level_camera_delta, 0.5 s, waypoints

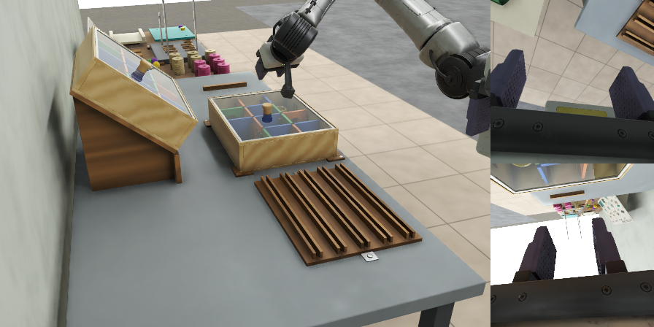R 53 331 1151, -30 64 71, -92 0 -39, 42. L 336 248 535, 0 100 0, -52 0 85, 94. Base. Camera 1330, -1 46 89, 100 2 0

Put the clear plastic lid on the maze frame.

done
